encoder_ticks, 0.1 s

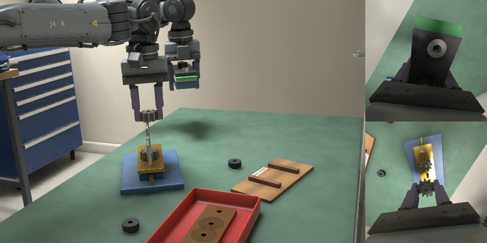R joints -10 10 -42 107 0 -93 -46, 267 -39 996, 0 0 -100, -100 1 0, 39. L joints -7 -4 8 101 -43 -95 -56, 376 222 1000, 0 0 -100, 100 -1 0, 60. Torso joints 713. Base. Camera 258 -910 1237, 9 95 -29, 99 -11 -6
1929,2161,1570,3265,2047,994,1520,39,1971,2004,2134,3196,1560,972,1412,60,713,0,0,2048

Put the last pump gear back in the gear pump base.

1923,2166,1565,3262,2048,1004,1525,29,1971,2001,2136,3198,1560,968,1410,50,713,0,0,2048
